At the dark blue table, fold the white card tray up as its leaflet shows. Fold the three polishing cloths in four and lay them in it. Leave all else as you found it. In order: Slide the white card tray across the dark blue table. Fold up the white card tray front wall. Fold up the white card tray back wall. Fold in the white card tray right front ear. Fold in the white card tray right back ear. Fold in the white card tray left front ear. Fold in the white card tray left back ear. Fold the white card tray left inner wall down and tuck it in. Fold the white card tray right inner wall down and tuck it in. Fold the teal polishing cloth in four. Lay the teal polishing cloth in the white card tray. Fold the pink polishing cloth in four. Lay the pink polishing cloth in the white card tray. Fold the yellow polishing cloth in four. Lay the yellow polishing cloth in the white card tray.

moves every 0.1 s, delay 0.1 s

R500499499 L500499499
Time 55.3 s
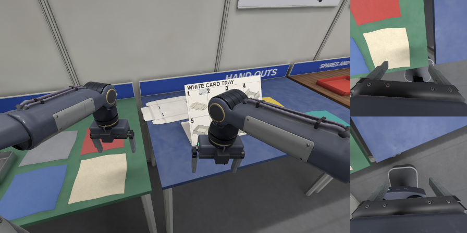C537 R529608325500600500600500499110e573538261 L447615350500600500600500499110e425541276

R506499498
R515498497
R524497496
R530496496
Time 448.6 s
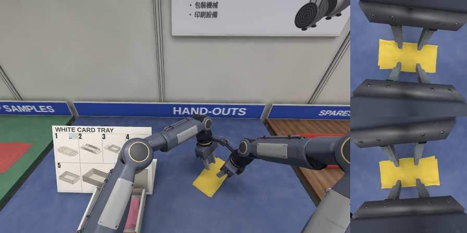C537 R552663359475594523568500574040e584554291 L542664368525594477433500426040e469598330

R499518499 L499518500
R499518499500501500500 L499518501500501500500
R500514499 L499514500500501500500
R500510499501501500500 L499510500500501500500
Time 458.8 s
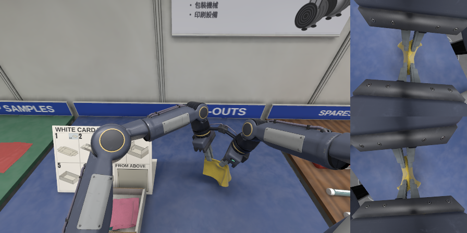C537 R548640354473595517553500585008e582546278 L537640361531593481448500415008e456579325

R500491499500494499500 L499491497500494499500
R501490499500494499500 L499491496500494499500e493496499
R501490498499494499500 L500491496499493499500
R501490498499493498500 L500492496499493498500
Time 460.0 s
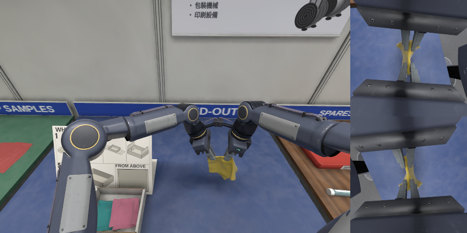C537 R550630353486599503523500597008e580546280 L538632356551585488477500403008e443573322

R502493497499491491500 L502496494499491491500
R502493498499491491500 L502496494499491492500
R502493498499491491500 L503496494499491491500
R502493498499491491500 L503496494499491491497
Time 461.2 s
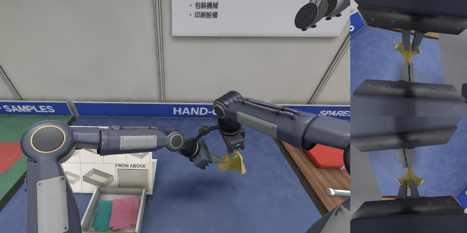C537 R553622352526596504486500599008e574545283 L543629350581557512514500401003e427569316

R501496498502496488500 L504501497502496488500
R501497498502497489500 L504501497502496489500
R501497498503496489500 L505500497503496489500
R501496498503496488500 L504500498503496489500
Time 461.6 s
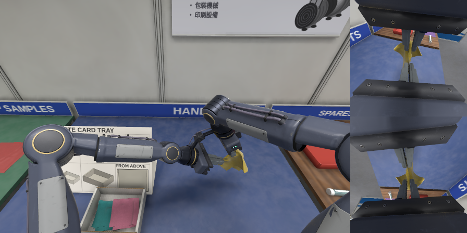C537 R554621351542590508480500598008e571544284 L545629349589542518521500402003e423575319

R500496498503496488500 L504500498503496489500
R500497498502497489500 L504500498503496489500
R501497498503497490500 L504500498503497490500
R501497498503497491500 L504499498503497490500
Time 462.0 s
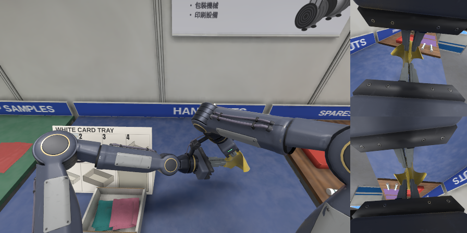C537 R554619351556582515474500597008e568544285 L547629349593526525526500403003e421584323

R501497498503497491500 L504499499503497491500
R500497498503497491500 L504500499503497492500
R500497498503497491500 L504500499503497492500
R500497498502497492500 L504499499502497492500
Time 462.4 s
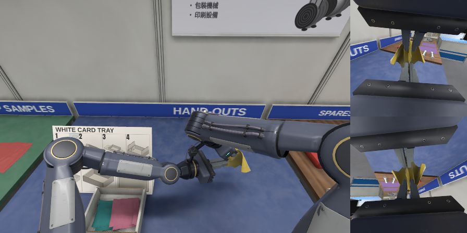C537 R554618350565573521470500595008e565543286 L549629349595513530530500405003e420594327

R501497498502498493500 L503499499502497492500
R501497499503498493500 L503499498503497493500
R501498499503498494500 L503499498503498494500
R500498498502498494500 L503499499502498494500
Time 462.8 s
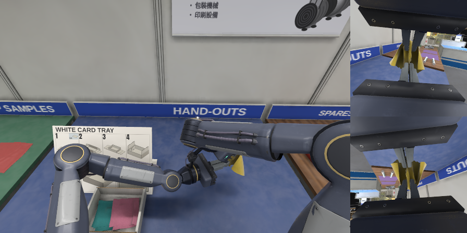C537 R554618350572564526466500594008e563544287 L551629349594501534534500406003e421604329

R500498498502498494500 L502499499502498495500
R500498498502498495500 L502499499502498495500
R500498499502499496500 L502499499502499496500
L501500499501499498500
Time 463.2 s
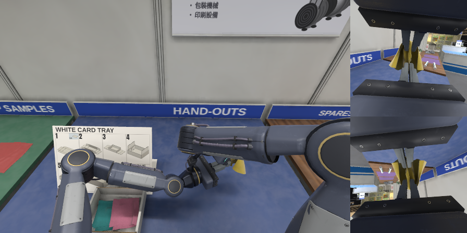C537 R555617350576558529464500593008e561544288 L552629349593492536536500407003e422611331

R500499499
hold
L500499499
hold
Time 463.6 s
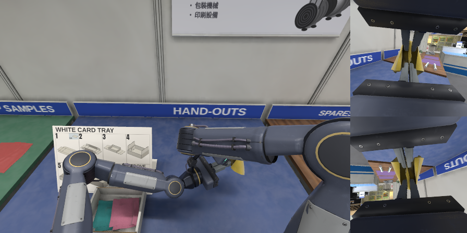C537 R555617350577557530464500593008e560544288 L552629349593491537537500407003e422613331

hold
hold
L500500499
hold
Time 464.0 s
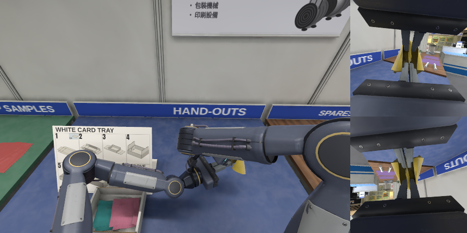C537 R555617350577557530464500593008e560544288 L552629349593491537537500407003e422613331

hold
hold
hold
hold
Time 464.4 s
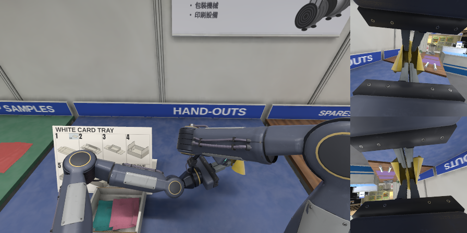C537 R555617350577557530464500593008e560544288 L552629349593491537537500407003e422613331

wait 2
R500497499500499499500 L500498499501500499500
R501495499501499498500 L501496500501501498500
R501494498501500497500 L502495500501501497500
R500493498502500496500 L502494500502500496500
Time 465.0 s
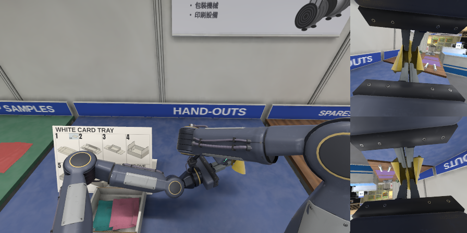C537 R555616350577556531463500593008e560544288 L552628349593490536536500407003e422615331

R500492499502500495500 L501492499502500495500
R500491499502500495500 L501491500502500494500
R500489499503500494500 L502491500502500494500
R500489499503500493500 L503490500503500493500
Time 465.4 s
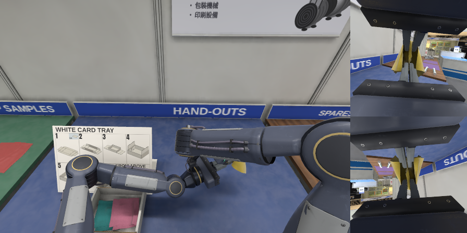C537 R555613350580550532463500593008e559543288 L553625349592482535536500407003e422620331

R500488499503500492500 L503489500503500493500
R499488499503500492500 L503489500503500493500
R499487499504500492500 L503488500503499493500
R500487499504500492500 L503488500503499492500
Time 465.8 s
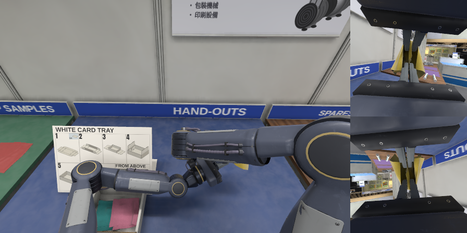C537 R555609350585540534463500593008e557543288 L554621350590472534536500407003e424628331

R500488499503500493500 L504488500503500492500
R500488499503500493500 L504488501503500492500
R500488499503500493500e491500499 L503488500503500493500
R500489499503500493500e489499498 L502489500503500494500
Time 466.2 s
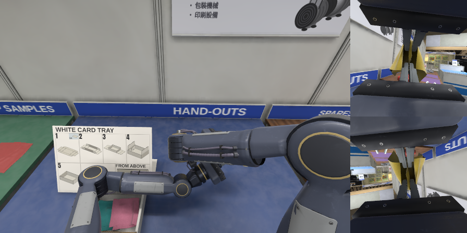C537 R555604350589529536463500593008e554543289 L556616350585460533536500407003e428635331

R499490499503500493500e490499498 L502490500503500494500
R500490499503500494500e491499499 L502491500503500494500
R500491499502500495500e492499498 L502492499502500495500
R500492499502500495500e492499498 L502492499502500496500
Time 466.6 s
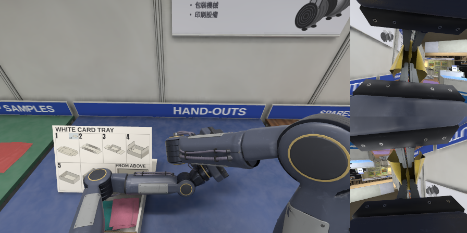C537 R555599350591518537463500593008e550543288 L557611351581451531536500407003e431638331

R500494499502500496500e492499498 L502494500501500496500
R500495499501500497500e493499498 L501496500501500497500
L500497499
hold
